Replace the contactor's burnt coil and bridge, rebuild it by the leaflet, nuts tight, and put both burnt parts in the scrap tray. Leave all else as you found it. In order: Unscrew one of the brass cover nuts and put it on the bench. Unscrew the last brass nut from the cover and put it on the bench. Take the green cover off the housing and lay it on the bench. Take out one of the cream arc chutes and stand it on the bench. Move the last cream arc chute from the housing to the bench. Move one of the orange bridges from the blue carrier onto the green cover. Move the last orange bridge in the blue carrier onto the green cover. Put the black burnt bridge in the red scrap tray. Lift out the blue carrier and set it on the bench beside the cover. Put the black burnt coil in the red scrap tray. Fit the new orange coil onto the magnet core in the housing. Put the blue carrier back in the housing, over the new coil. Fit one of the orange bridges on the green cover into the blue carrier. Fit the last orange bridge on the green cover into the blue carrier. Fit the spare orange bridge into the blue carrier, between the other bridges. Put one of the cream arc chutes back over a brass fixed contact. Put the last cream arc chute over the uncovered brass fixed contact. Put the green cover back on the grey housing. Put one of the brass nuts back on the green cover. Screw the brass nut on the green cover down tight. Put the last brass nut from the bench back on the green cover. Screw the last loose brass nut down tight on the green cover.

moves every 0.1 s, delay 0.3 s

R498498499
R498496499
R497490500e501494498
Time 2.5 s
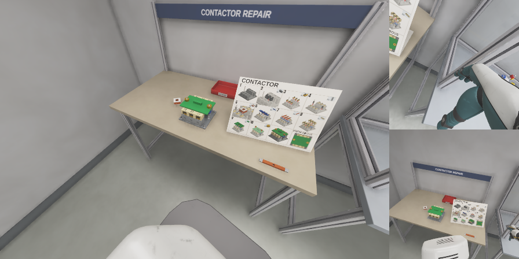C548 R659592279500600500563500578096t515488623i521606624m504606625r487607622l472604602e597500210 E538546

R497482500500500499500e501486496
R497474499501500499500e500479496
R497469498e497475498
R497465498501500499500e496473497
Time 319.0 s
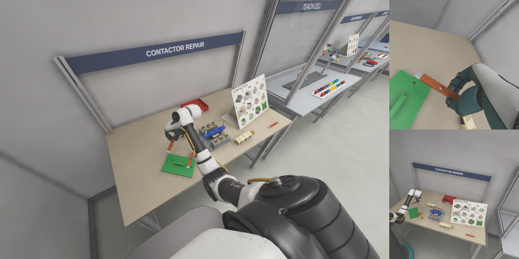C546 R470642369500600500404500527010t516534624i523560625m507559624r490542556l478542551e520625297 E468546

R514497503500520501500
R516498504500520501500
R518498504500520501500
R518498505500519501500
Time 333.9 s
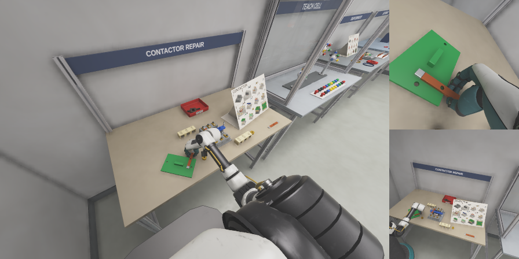C546 R494674361500600500403500525011t515534624i523560625m507560625r490540560l479540554e549630285 E468546

R500483499r499501499l500501498
R499482500
R499485500
R499491499r500501499
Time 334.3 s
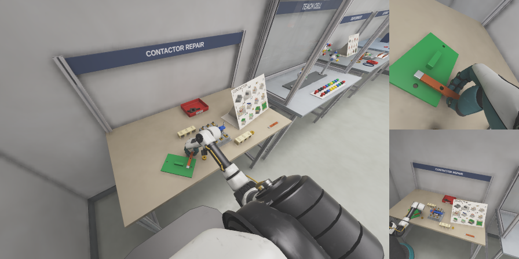C546 R494671361500600500403500525011t515534624i523560625m506560625r490541557l479541552e549630285 E468546

hold
hold
hold
hold
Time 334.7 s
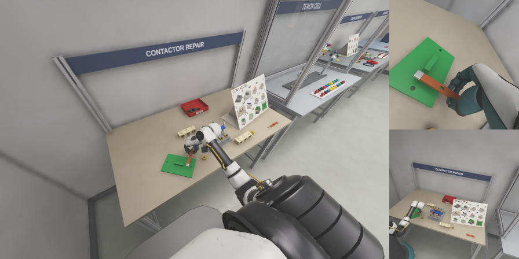C546 R494666361500600500403500525011t515534624i523560625m506560625r490542556l478542551e550629287 E468546

R499486499
R500473499
R500460500
R500456500
R502454502
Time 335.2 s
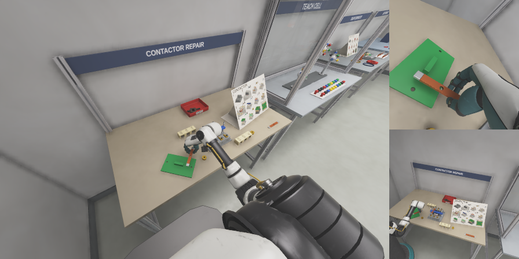C546 R494663361500600500403500524011t515534624i523560625m506560625r490543556l478542550e551629287 E468546

R507460504500501500500
R510471506500506501500
R510483507499512501500
R509491506499517501500
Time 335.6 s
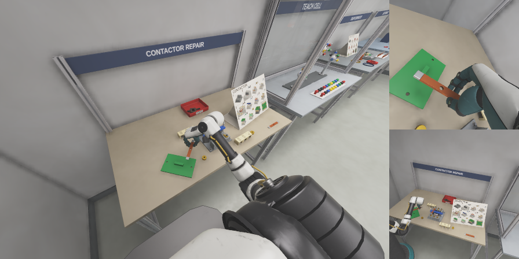C546 R495646362500600500403500525011t515534624i523560625m506560625r490543556l478542550e555626292 E468546

R509494506500519501500
R510496507500519501500
R511497508500519501500
R513498510500520500500
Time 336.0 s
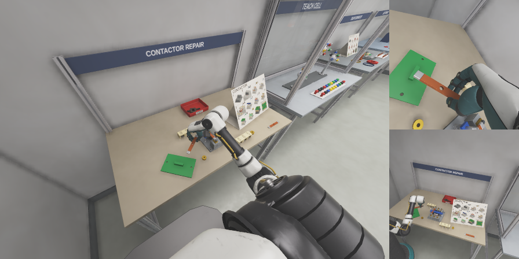C546 R499640365499600500409499541011t515534624i523560625m506560625r490543556l478542550e561622295 E468546

R514498510500520500500
R514498510500520501500
R514498510500520501500
R515498510500520501500
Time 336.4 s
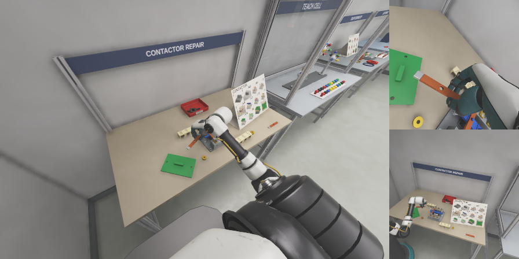C546 R504640368498600500423498564011t515534624i523560625m506560625r490543556l478542550e565621293 E468546

R515498510500519500500
R515499510500519500500
R514499510500520500500
R514499510500520501500
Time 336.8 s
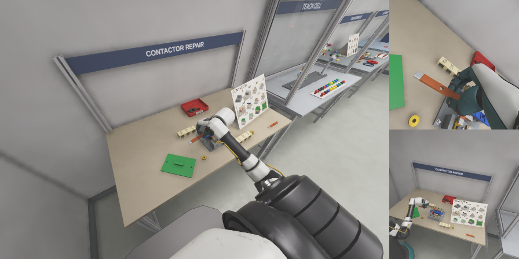C546 R511640373496600500444498583011t515534624i523560625m506560625r490543556l478542550e568621291 E468546

R514498511500520501500
R514498511500519500500
R514498510500519500500
R514498510500520501500
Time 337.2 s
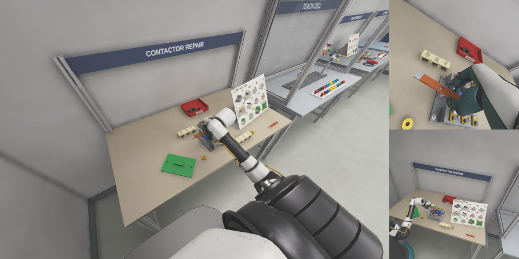C546 R517640377495600501469497595011t515534624i523560625m506560625r490543556l478542550e567621290 E468546

R514498510500520501500
R514498510500520500500
R514498510500519500500
R514498511500520501500
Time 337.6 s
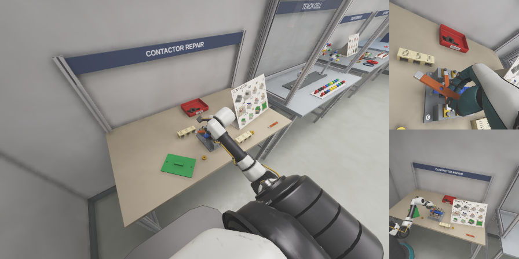C546 R523640382495600502496497600011t515534624i523560625m506560625r490543556l478542550e565622291 E468546

R515498511500520501500
R515498510500520501500
R514498509500519500500
R514498510500519500500
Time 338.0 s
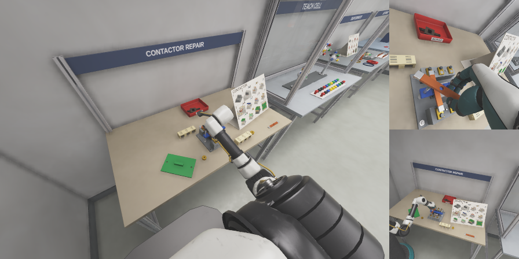C546 R529640386494600503523498597011t515534624i523560625m506560625r490543556l478542550e561623293 E468546

R514498510500520500500
R514498510500520501500
R513498509500520501500
R511499507500519501500
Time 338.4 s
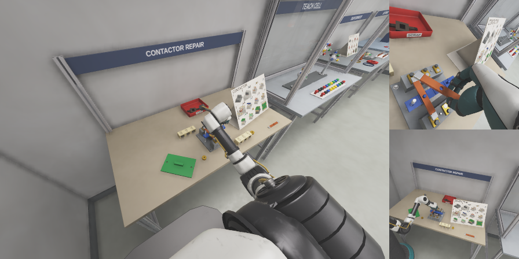C546 R535640391494600505548499588011t515534624i523560625m506560625r490543556l478542550e556622297 E468546

R508499505500519500500
R507500504500519500500
R507501504500518500500
R509509506500512501500
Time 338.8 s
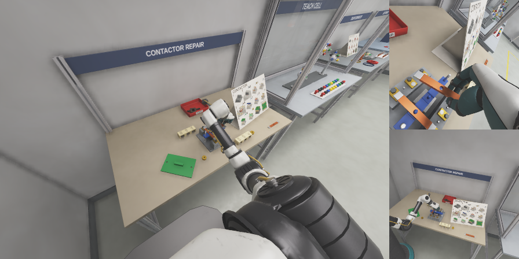C546 R540640394494600506570500571011t515534624i523560625m506560625r490543556l478542550e551621301 E468546

R512517508
R510523506
R505524502
R500515499
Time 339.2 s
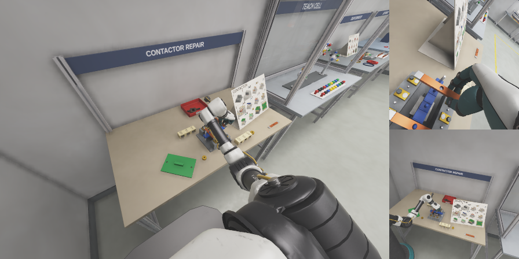C546 R544643397495600506584501555011t515534624i523560625m506560625r490543556l478542550e546620305 E468546

R499505498
hold
hold
hold
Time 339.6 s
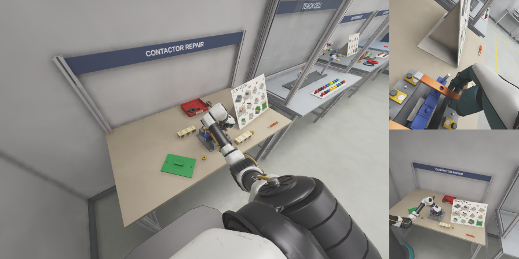C546 R546652398495600506584501555011t515534624i523560625m506560625r490543556l478542550e546620304 E468546

hold
hold
R501497499
hold
hold
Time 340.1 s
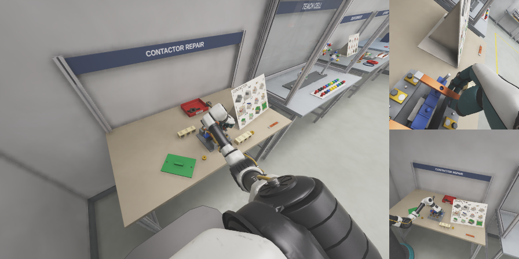C546 R546652398495600506583501555011t515534624i523560625m506560625r490543556l478542550e546620304 E468546

hold
R499500498502500501500
R499502498503500501500
R500504498503500501500
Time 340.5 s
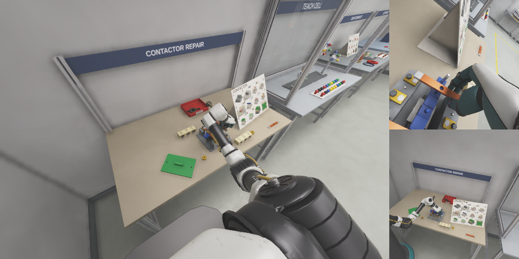C546 R546652398495600506583501555011t515534624i523560625m506560625r490543556l478542550e547620304 E468546

R500503499
R500505498501500501500
R499506498
R499508499
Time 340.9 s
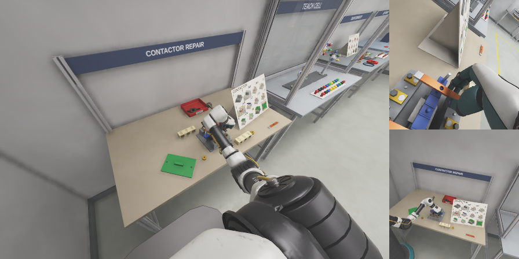C546 R546653398494599510583500555011t515534624i523560625m506560625r490543556l478542550e548621303 E468546

R499508499
R500505499
hold
hold
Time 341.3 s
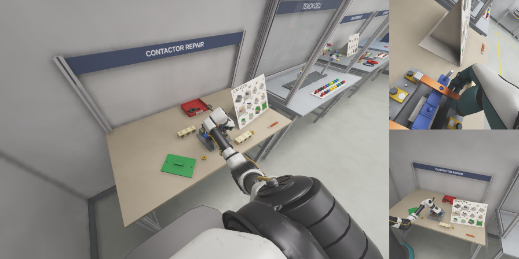C546 R546657398493599510583500555011t515534624i523560625m506560625r490543556l478542550e548622302 E468546

hold
Rt500511497i499494498m500495498
Rt499500500i500499500m500499500
Rt500498500i500502500m500502500
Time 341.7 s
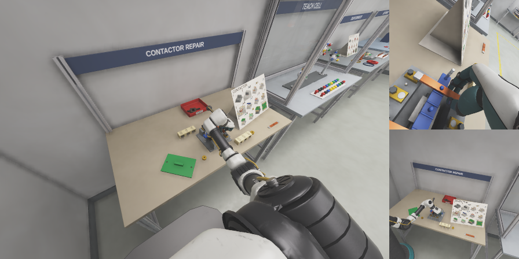C546 R546658398493599510583500555011t515534624i523560625m506560625r490543556l478542550e547622301 E468546

Rt500497500i500504500m500504500
hold
hold
Ri500501500m500501500r500500503l500499503
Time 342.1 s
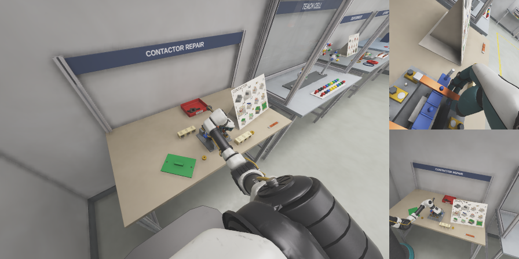C546 R546658398493599510583500555015t514531624i524561625m506561625r490543556l478542550e547622301 E468546

Rt501499500m500501500r500499504
Rr500498507l501498506
Rl500499503
R499496499r500500503l501498503
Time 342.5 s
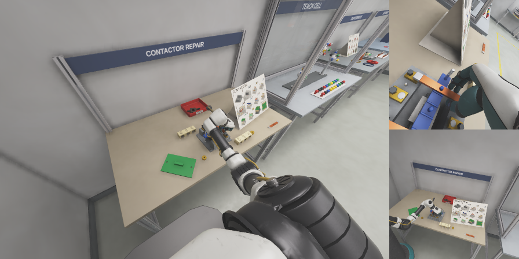C546 R546658399493599510583500555019t514530624i523564625m506564625r490542558l478541552e548622301 E468546

R499491499r500500502l501499503
R499483499r500500502
R500476498r500500502
R500471498l500500501
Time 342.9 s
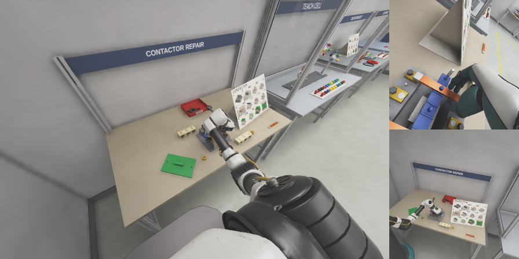C546 R546657398493599510583500555020t515529624i523564625m506564625r490541563l478539557e548622301 E468546

R500468499
R499470499r500499501
R499474499
R499482499
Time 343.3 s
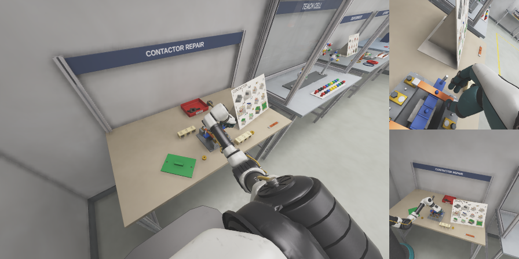C546 R546648398493599510583500555020t515529624i523564625m506564625r490541566l479539559e549621303 E468546

hold
hold
hold
hold
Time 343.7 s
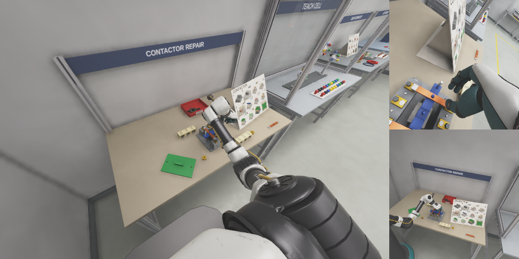C546 R546640398493599510583500555020t515529624i523564625m506564625r490540566l479539559e550618306 E468546

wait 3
Rt500498501i500503501
Rt499490502i499513503m499492494
Rt500476502i497527502m499481477
Rt500466499i494533498m499480461
Rt501469497i494527496m501490464
Ri495515496m501499476
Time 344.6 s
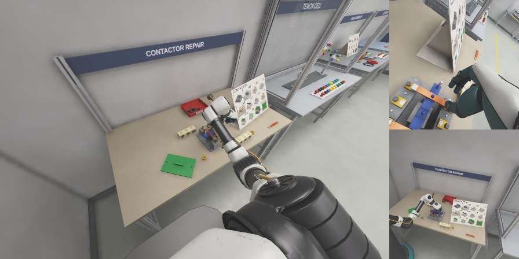C546 R546640398493599510583500555028t514523626i523573628m506559621r490540566l479539559e550618306 E468546

Rm501500488
hold
hold
Rm500500499 B500499500
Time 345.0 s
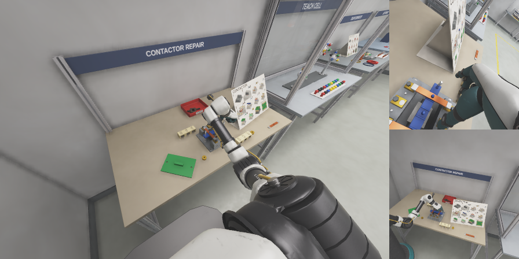C546 R546640398493599510583500555070t515489623i516605624m506544578r490540566l479539559e550618306 E468546

B499496500
B498491500
B497485499
B497480499
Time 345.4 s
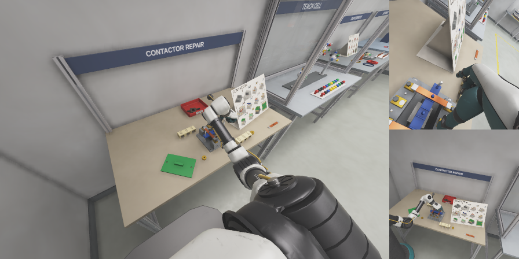C546 R546640398493599510583500555072t515488623i516606624m507543575r490540566l479539559e550618306 E468546

B496476499
B495472500
B494468499
B493464499
